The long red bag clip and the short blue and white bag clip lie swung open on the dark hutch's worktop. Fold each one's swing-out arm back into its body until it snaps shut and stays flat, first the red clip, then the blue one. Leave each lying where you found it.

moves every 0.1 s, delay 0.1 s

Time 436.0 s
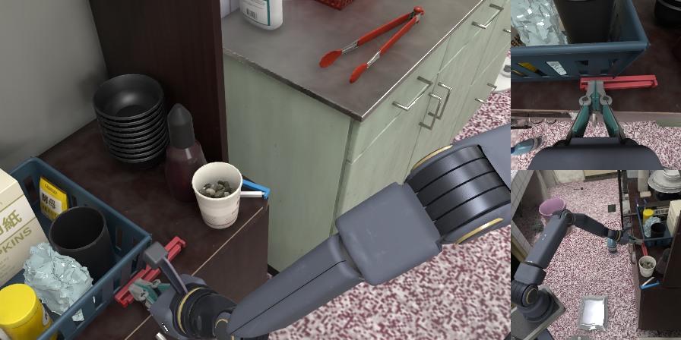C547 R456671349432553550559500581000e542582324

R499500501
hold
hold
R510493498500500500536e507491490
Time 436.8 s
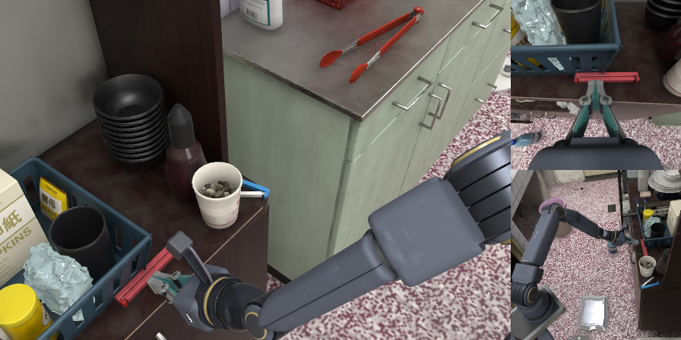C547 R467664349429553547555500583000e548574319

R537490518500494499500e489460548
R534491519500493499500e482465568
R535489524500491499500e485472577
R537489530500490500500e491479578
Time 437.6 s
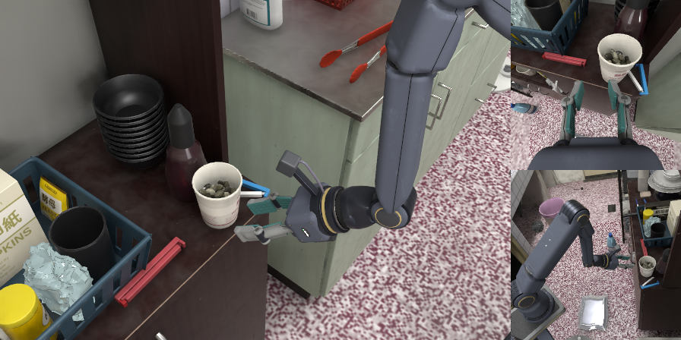C547 R499656374421555527532500595042e544551366

R519499549500490500500e524500576
R513502548500491499500e530503572
R506506540500493499500e530507559
R501508529500495500500e524510544
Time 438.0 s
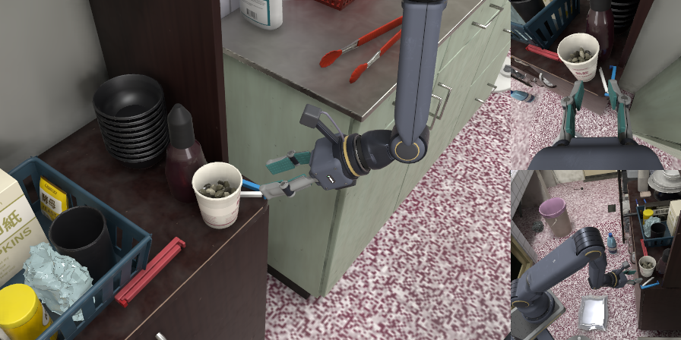C547 R506656394418556516519500598042e553550398

R498507518e515510527
R498505509500499500500e507507514
R499502502500499500500
R500500500
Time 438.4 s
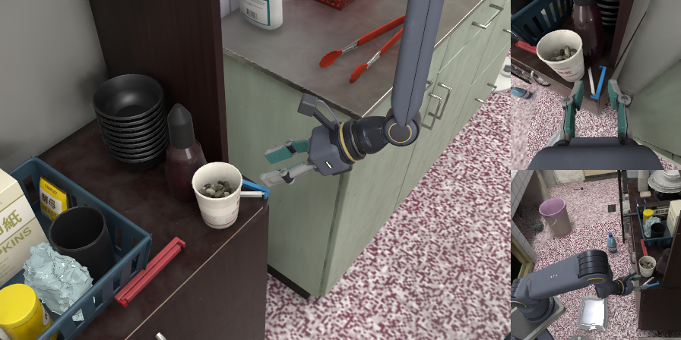C547 R506658401418556512515500599042e560554411

hold
hold
R494510501e498512508
R487519501e496524514
R484523502
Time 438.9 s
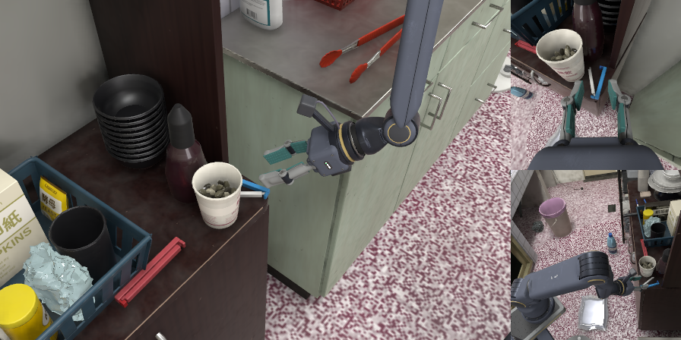C547 R505659401418555512514500599042e560556413

R485522502500499500460e493525509
R489517501500499500460e496520507
R493511501500501500460
R496505501500504500500
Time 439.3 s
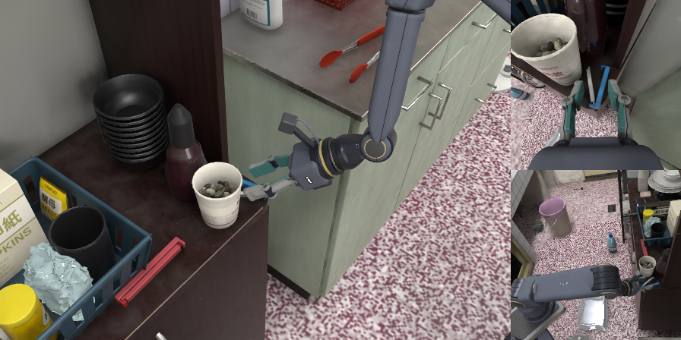C547 R498669401418555512514500599042e557567417

R499502501500508500463e497505499
R500500501500512500500e497508501
R500500501500515500500e493507497
R500500501500515500500
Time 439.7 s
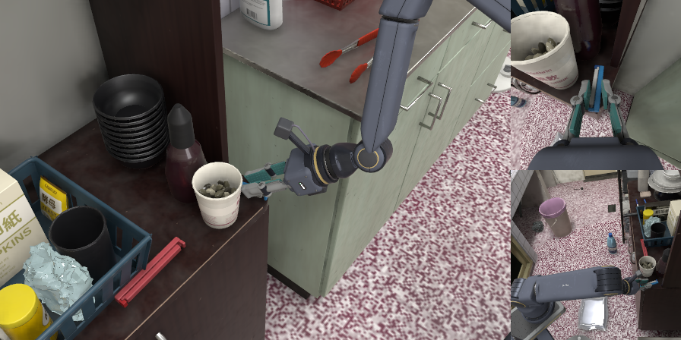C547 R497670402419555521525500597019e556570417

R501501501500512500500
R500501500500507500500
hold
hold
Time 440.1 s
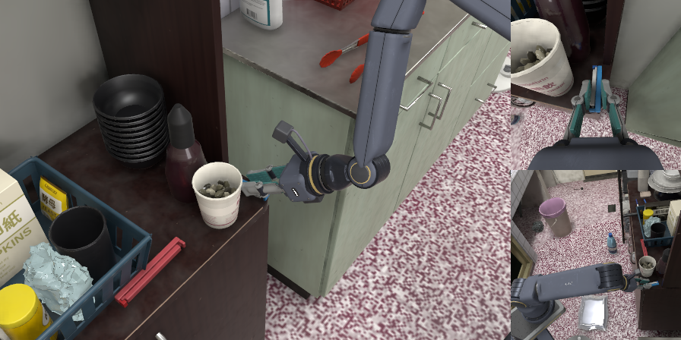C547 R497670402424555535542500591017e552572414

hold
hold
hold
R500501500500500500513
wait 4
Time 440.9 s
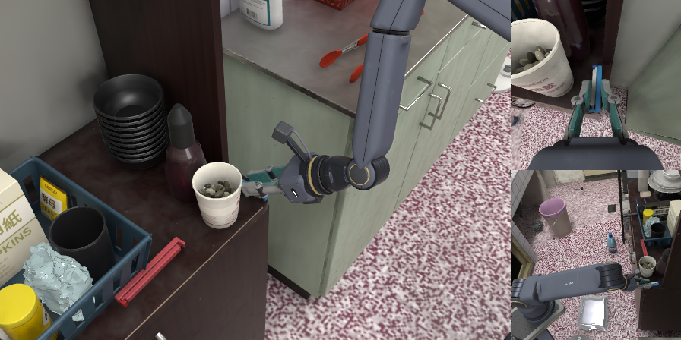C547 R498671402425555535542500591020e552572414

hold
hold
hold
R503495499500500500540
R508487496500500500540
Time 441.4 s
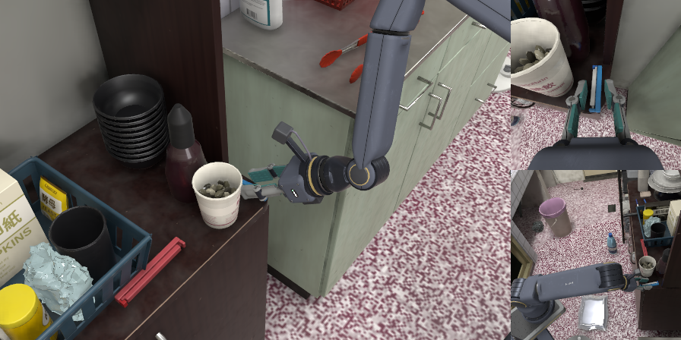C547 R497671402424555535542500591030e552573414

R514477493500500500540
R519469491500500500540
R522465490500500500540
R523464489500500500540
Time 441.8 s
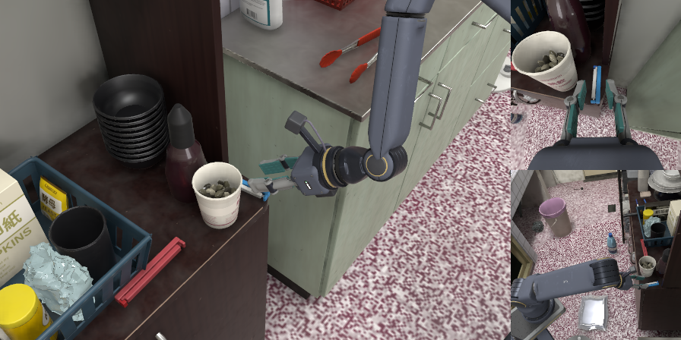C547 R503661400424555535542500591037e555564413

R520468490500500500535
R515476493
R509485496
hold
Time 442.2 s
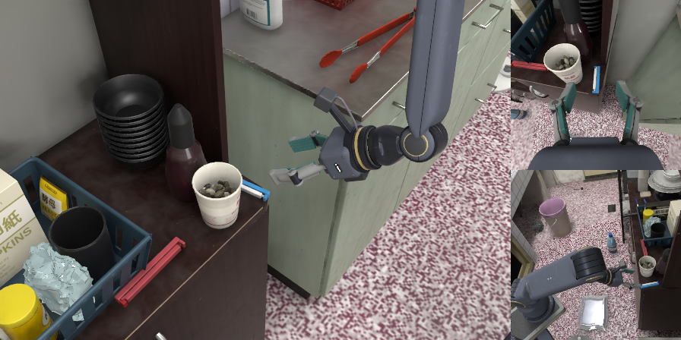C547 R512648396425556535542500591072e562550410

R501499500
hold
hold
hold
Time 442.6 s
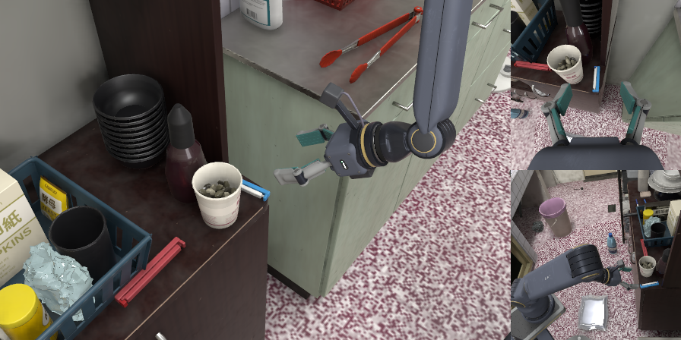C547 R513646395424555535542500591080e563548409

hold
hold
hold
hold
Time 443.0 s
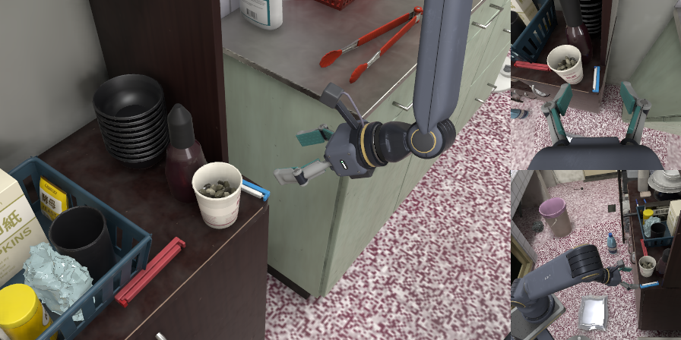C547 R513646395424555535542500591080e563548409

hold
hold
hold
hold
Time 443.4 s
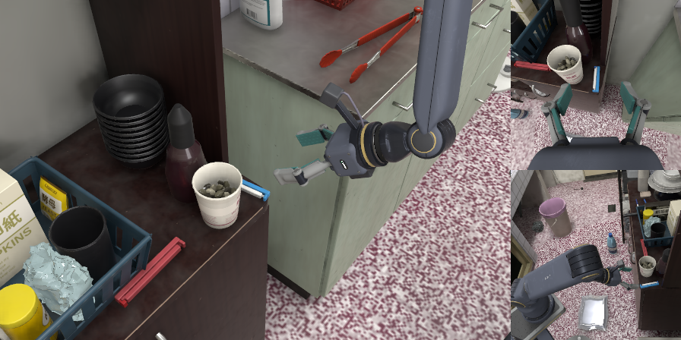C547 R513646395424555535542500591080e563548409

done
